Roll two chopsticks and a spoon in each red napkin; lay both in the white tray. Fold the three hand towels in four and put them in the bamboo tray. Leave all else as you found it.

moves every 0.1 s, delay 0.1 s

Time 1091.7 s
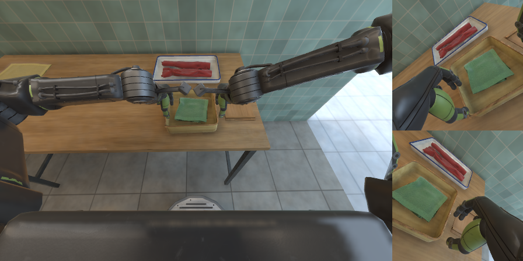C557 R527603339497600501500499600047t515516625i524578625m506578625r490541566l479539560e595520300 L477602341504600501501501400047t515484625i524422625m506422625r490460566l479460559e400553300 E500557

hold
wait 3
L501498499
hold
hold
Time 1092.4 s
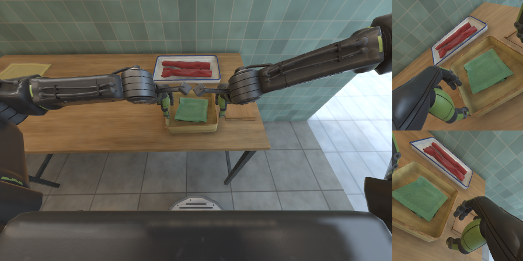C557 R527603339497600500500500600047t515516625i524578625m506578625r490541566l479539560e595520300 L478602341504600500500500400047t515484625i524422625m506422625r490460566l479460559e400553300 E500557

hold
B500501500
B500504500
B500508500
B501512500
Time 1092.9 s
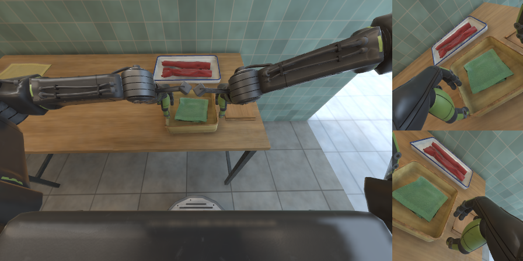C557 R527604339496600500500500600047t515516625i524578625m506578625r490541566l479539560e594520300 L477602341503600500500500400047t515484625i524422625m506422625r490460566l479460559e399553300 E500557

B501516500
L498500499 B501520500
B501524500
B502528500
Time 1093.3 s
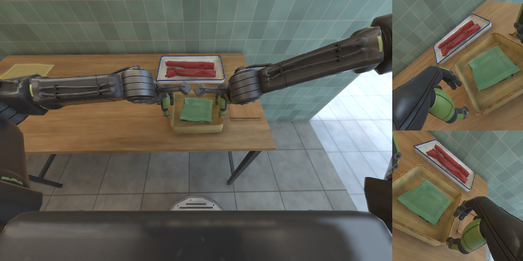C557 R527604339496600500500500600047t515516625i524578625m506578625r490541566l479539560e595520300 L477602341503600500500500400047t515484625i524422625m506422625r490460566l479460559e399553299 E500557

B502532500
B502535500
B502538500
B502542500
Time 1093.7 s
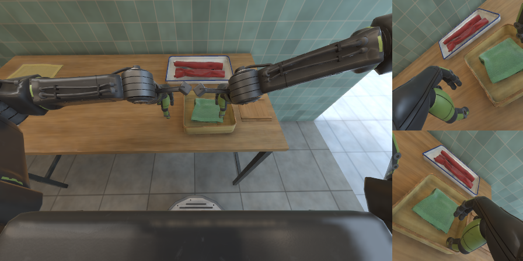C557 R527604339496600500500500600047t515516625i524578625m506578625r490541566l479539560e595520300 L477602341503600500500500400047t515484625i524422625m506422625r490460566l478460559e400553300 E500557

B502545500
B503548500
B503551501
B503554501
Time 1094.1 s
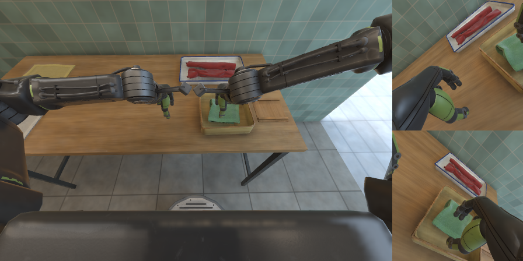C557 R527603339496600500500500600047t515516625i524578625m506578625r490541566l479539560e595520301 L477602341503600500500500400047t515484625i524422625m506422625r490460566l479460559e400553300 E500557

B503556500
B503558500
B503560500
B503562500
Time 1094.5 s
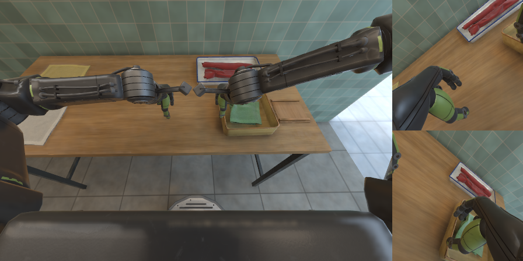C557 R527604339496600500500500600047t515516625i524578625m506578625r490541566l479539560e592520301 L478602341504600500500500400047t515484625i524422625m506422625r490460566l479460559e396553300 E500557

B504564500
B504565500
B504566500
B503567500
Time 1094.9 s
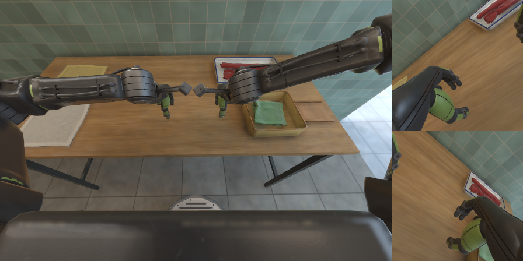C557 R527603339497600500500500600047t515516625i524578625m506578625r490541566l479539560e595520300 L478602341504600500500500400047t515484625i524422625m506422625r490460566l478460559e400553300 E500557

B503568500
B504569501
B504569501
B504568500
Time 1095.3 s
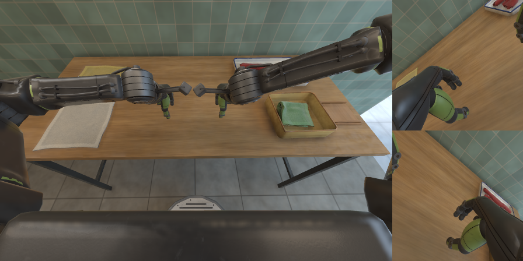C557 R527603339497600500500500600047t515516625i524578625m506578625r490541566l479539560e591520301 L478602341504600500500500400047t515484625i524422625m506422625r490460566l479460559e396553300 E500557

B504568500
B504568500
B503567500
B503565500
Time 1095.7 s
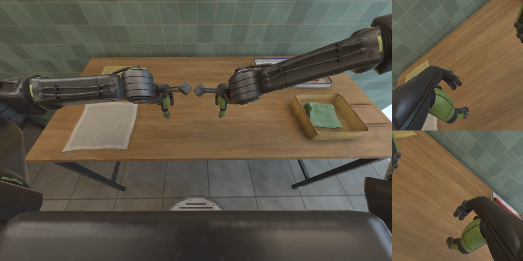C557 R527604339497600500500500600047t515516625i524578625m506578625r490541566l479539560e595520300 L478602341504600500500500400047t515484625i524422625m506422625r490460566l479460559e400553299 E500557

B503564500
B504563500
B504562500
B503559500
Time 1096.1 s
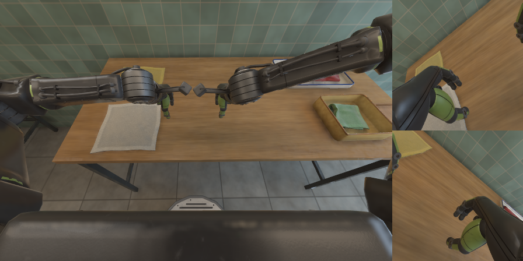C557 R527603339497600500500500600047t515516625i524578625m506578625r490541566l479539560e592520301 L478602341504600500500500400047t515484625i524422625m506422625r490460566l479460559e397553300 E500557

B503557500
B503555501
B503552501
B502549500
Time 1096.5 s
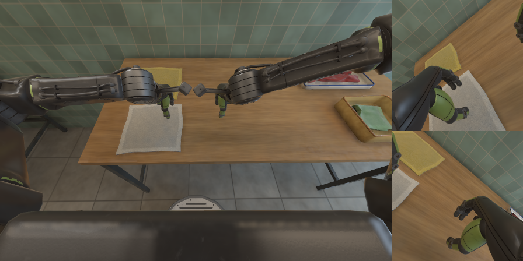C557 R527603339497600500500500600047t515516625i524578625m506578625r490541566l479539560e595520300 L478602341504600500500500400047t515484625i524422625m506422625r490460566l479460559e400553300 E500557

B502546500
B502543500
B503540500
B502537500
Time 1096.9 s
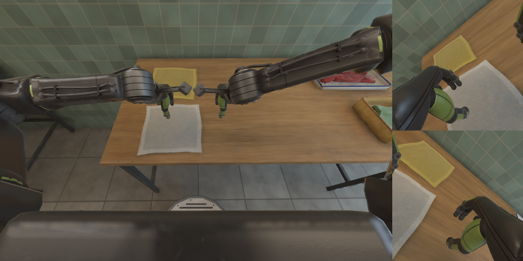C557 R527603339497600500500500600047t515516625i524578625m506578625r490541566l479539560e593520301 L478602341504600500500500400047t515484625i524422625m506422625r490460566l479460559e398553300 E500557

B502533500
B502529500
B502526500
B501522500
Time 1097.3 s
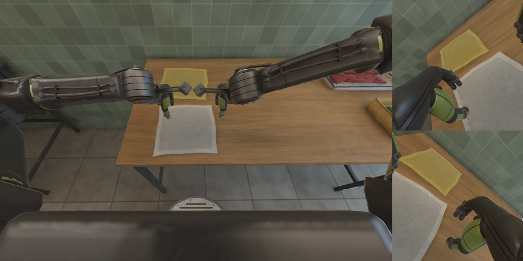C557 R527603339497600500500500600047t515516625i524578625m506578625r490541566l479539560e596520300 L478602341504600500500500400047t515484625i524422625m506422625r490460566l478460559e401553300 E500557

B501518500
B500513500
B500509500
B500506500
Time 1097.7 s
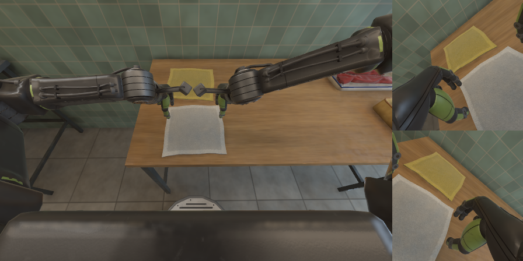C557 R527603339497600500500500600047t515516625i524578625m506578625r490541566l479539560e596520300 L478602341504600500500500400047t515484625i524422625m506422625r490460566l479460559e401553299 E500557

hold
hold
hold
R501507499 L501507498
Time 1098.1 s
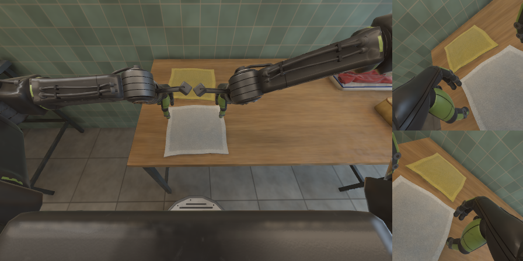C557 R527603339497600500500500600047t515516625i524578625m506578625r490541566l479539560e595520300 L478602341504600500500500400047t515484625i524422625m506422625r490460566l479460559e400553300 E500557

R501515499 L501515497
R501520499 L501520497
R501521499 L500521498
R501522498 L501522497
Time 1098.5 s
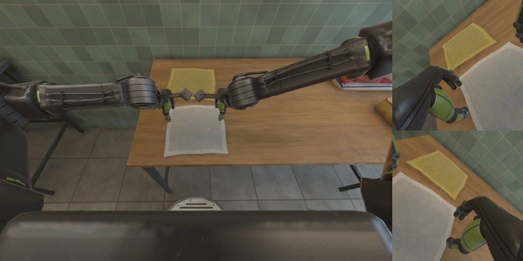C557 R527609339497600500500500600047t515516625i524578625m506578625r490541566l479539560e595524302 L478608340504600500500500400047t515484625i524422625m506422625r490460566l479460559e400557300 E500557

R501523498 L501523497
R501523498e502526506 L501523497
R501521499 L500522497
R501519499 L501520497500501500500e503508500
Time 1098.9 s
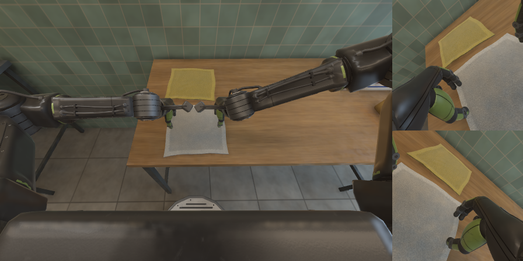C557 R528621339497600500500500600047t515516625i524578625m506578625r490541566l479539560e595535306 L478619339503600500500500400047t515484625i524422625m506422625r490460566l479460559e401564299 E500557

R500517499 L501517498
R500510499 L500509499
hold
hold
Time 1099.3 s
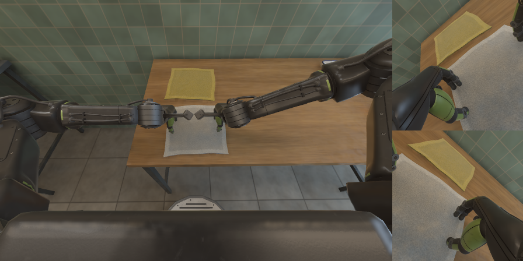C557 R528627339497600500500500600047t515516625i524578625m506578625r490541566l479539560e594539307 L478625339504600500500500400047t515484625i524422625m506422625r490460566l479460559e401565299 E500557

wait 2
R501499499
L499499499
hold
L500499499
hold
R500499499
hold
R500503499500500501500 L500502499
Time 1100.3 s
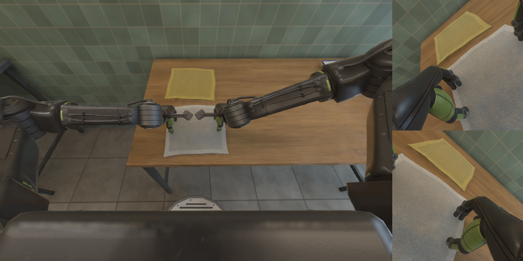C557 R528627339497600500500500600047t515516625i524578625m506578625r490541566l479539560e594539306 L478625339504600500500500400047t515484625i524422625m506422625r490460566l479460559e401565298 E500557

R499506499 L500506499
R499507499 L500508499
R499507499 L500507499
L500504499
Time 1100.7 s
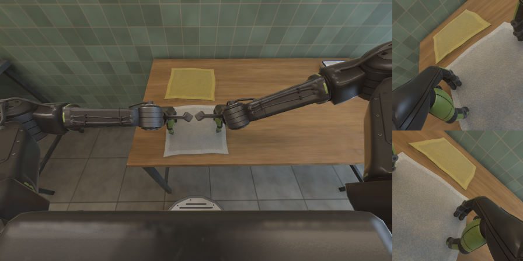C557 R527629339496600500500500600047t515516625i524578625m506578625r490541566l479539560e594541307 L478628339503600500500500400047t515484625i524422625m506422625r490460566l479460559e401567298 E500557

hold
R500499499 L501499499500499500500
hold
hold
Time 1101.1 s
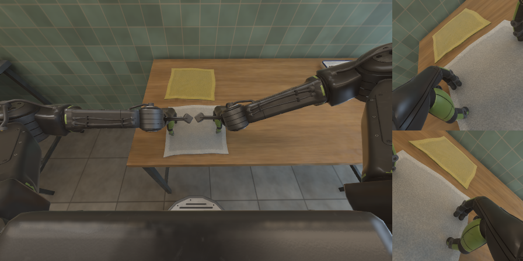C557 R527631338496600500500500600047t515516625i524578625m506578625r490541566l479539560e594542307 L478629339503600500500500400047t515484625i524422625m506422625r490460566l478460559e402568298 E500557

hold
R500500499 L500500499
R500501499 L500501499
R500502499 L500502499
R500502499 L500502499
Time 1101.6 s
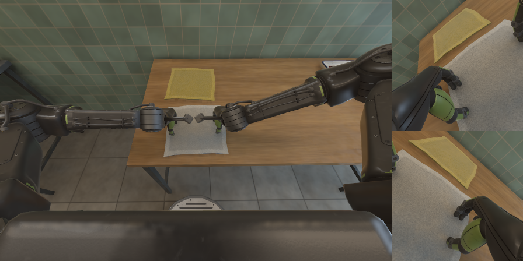C557 R527631339496600500500500600047t515516625i524578625m506578625r490541566l479539560e594542307 L478630339504600500501500400047t515484625i524422625m506422625r490460566l478460559e402568298 E500557

R500502499
R500503499 Lt500500499
hold
L500502499i499500500m500500501
hold
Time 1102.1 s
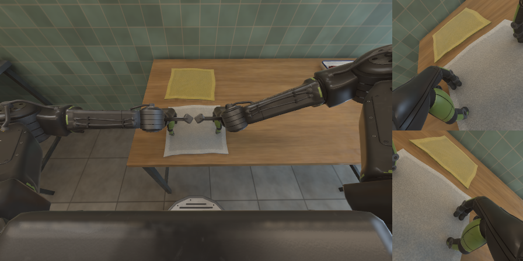C557 R527632339496600500500500600047t514516625i524578625m506578625r490541566l479539560e594543308 L478630339504600500501500400048t515485624i524422625m506422625r490460566l479460559e402568298 E500557

R501502499
Rt501500499
hold
Rt501506500i500495500m500495500 Lt500495500i500505500m500505500
Rt500505501
Ri500495500m500495500 Li500505500m500505500
Rt500505500i500495500m500495500 Lt500496500i500505500m500505500
